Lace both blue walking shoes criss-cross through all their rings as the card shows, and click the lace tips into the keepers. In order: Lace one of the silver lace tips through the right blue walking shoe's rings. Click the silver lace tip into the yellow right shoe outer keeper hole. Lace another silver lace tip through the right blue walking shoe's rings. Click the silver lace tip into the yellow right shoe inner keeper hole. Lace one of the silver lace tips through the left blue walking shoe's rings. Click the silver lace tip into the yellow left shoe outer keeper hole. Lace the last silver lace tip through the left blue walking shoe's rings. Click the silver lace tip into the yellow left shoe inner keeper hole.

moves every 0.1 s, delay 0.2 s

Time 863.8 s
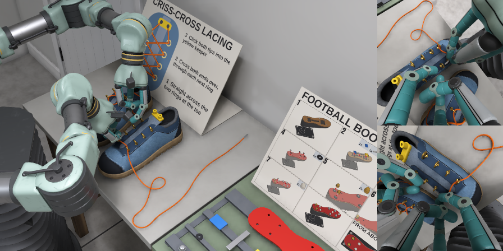C544 R445719474531589534438546437007t500524611i506501645m495501645e437665385 L453714484490588453418466453021t500472603i512493647m488494647e410674560

hold
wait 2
R499499499497498496500 L500501500499500499500t500500501
R499500500494496492500 L501502500497501499500t500500502
R498500500491494488500 L501503500496501499500
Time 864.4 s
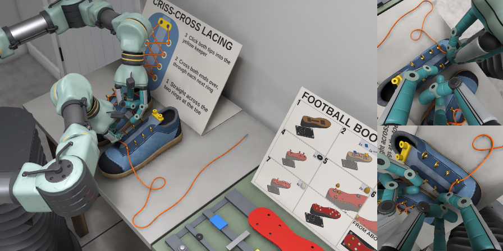C544 R445720474531589534438546437007t500524611i506501645m495501645e437665385 L453714484490588453418466453021t500472601i512493647m488494647e410674560

R498501501490494486500 L500503501497501499500
R499502501492495489500 L500502500498501499500
R500502501 Lt500500498
R501502500 L499499499
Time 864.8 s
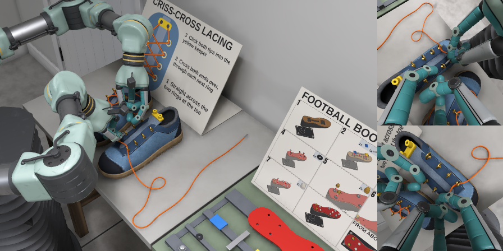C544 R445720474540587528448547428007t500524611i506501645m495501645e436660389 L454715484490586450418465455021t500472603i512493647m488494647e409676561

R501500499
hold
hold
Lt500500501
